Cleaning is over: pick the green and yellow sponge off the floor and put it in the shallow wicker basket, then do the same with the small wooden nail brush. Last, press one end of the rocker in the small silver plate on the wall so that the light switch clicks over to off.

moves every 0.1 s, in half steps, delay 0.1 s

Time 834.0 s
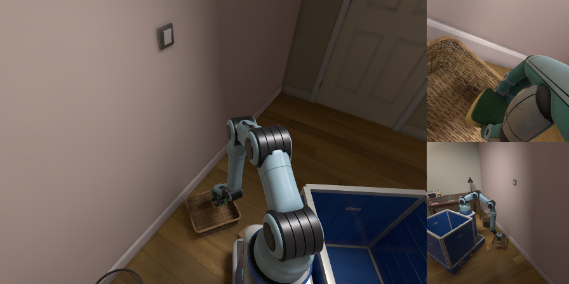C544 R513828453500600500452500588038t518523649i525580650m505579649r485575645l467575630e532662427

R503574504500498500500
R502594505
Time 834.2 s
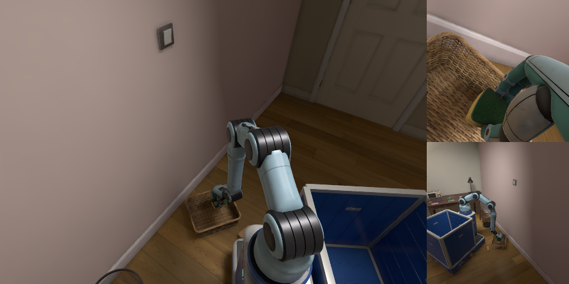C544 R513833453500600500452500588038t518523649i525580650m505579649r485575645l467575630e532667427

R504606502
R502606501
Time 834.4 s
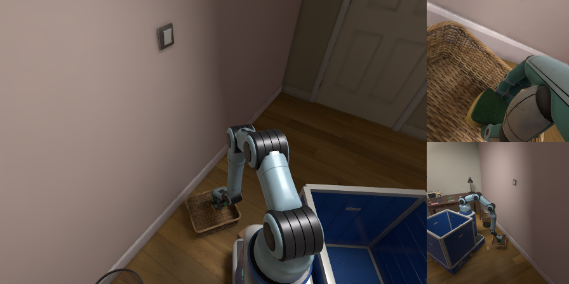C544 R513843453500600499451501587038t518523649i525580650m505579649r485575645l467575630e533677426

R502588501
R500570500
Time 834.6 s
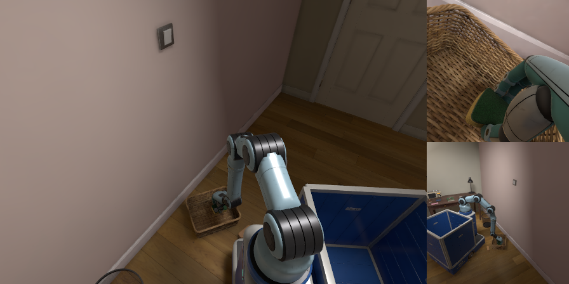C544 R513852454500600499451501587038t518523649i525580650m505579649r485575645l467575630e533686425

R500550500
R500538500
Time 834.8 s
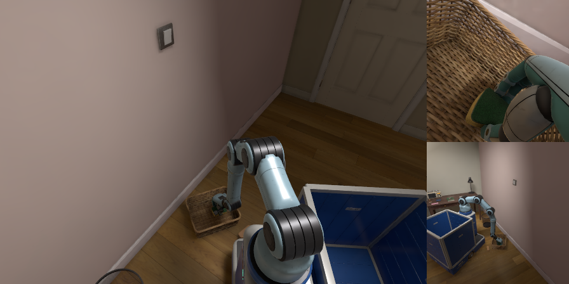C544 R513857453500600499451501587038t518523649i525580650m505579649r485575645l467575630e533691424

R500524500
hold
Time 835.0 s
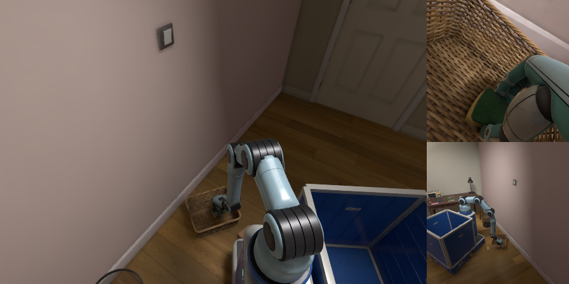C544 R513859453500600500451500587038t518523649i525580650m505579649r485575645l467575630e533693424

hold
hold
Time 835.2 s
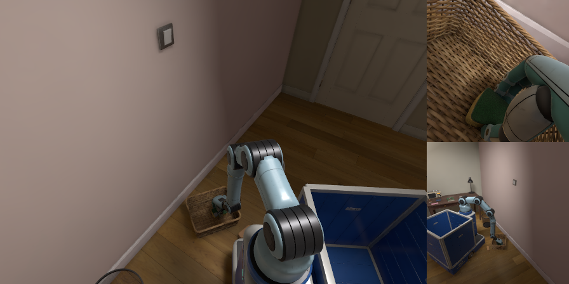C544 R513860454500600500451500587038t518523649i525580650m505579649r485575645l467575630e533694423

R500502500t499506499i500498499
Rt499502500i500503500m500504501r500504500l499507501
Rt499494500i500513500m500514501r500512500l499519502
Rt499489500i499519500m500520500r500524499l501522501
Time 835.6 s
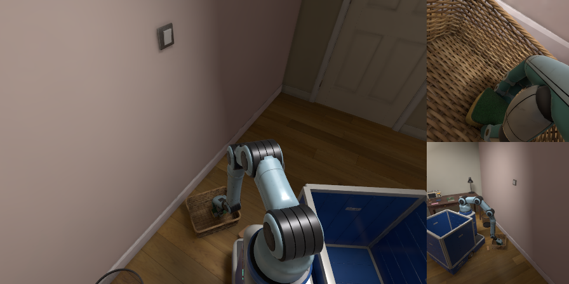C544 R513860454500600500451500587042t518522649i526582650m504582650r485578646l467579631e533694423

Rt500490499i499517499m500517499r500521499l500516499
R500496500t500492499m500509499r500516499l501512498
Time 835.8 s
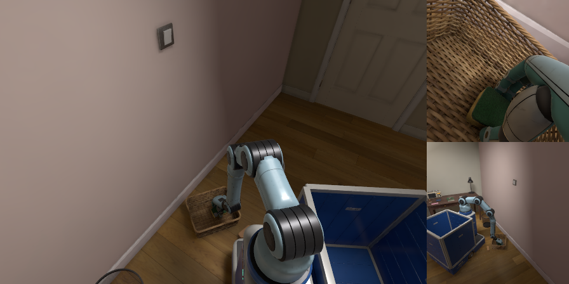C544 R513860454500600500451500587062t518515649i525595650m504595650r485592645l467595632e533694423

R502476501t500497499i500503499r500505500
R503450499
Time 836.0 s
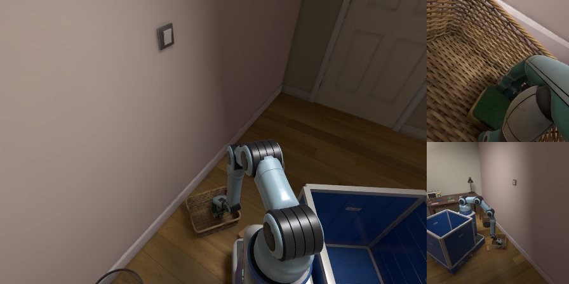C544 R513860453500600500451500587072t518511648i525601649m504601649r485602645l467601630e533693424

R510418494499500502500
R519396485498500504500
